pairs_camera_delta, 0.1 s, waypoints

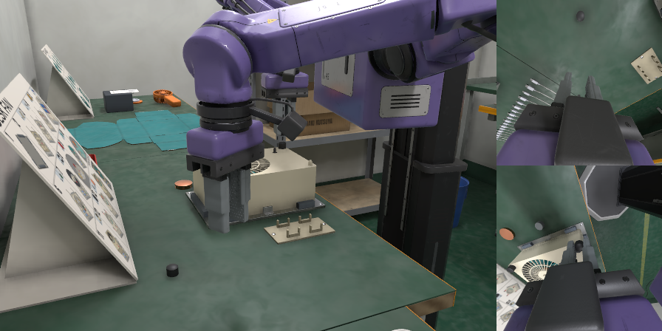R 80 -84 972, 0 95 32, 98 -7 19, 16. L -26 67 563, 1 95 33, 61 -27 75, 29. Base. Camera 1163, -1 -95 -32

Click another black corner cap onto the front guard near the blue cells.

R: position x=+29 y=+8 z=-98 rotation rx=-0.1 ry=+0.3 rz=-0.6 grip=-16 | L: position x=+0 y=+1 z=-1 rotation rx=+0.0 ry=+0.7 rz=+0.1 | base forward=+0 left=+0 turn_left=+0.0
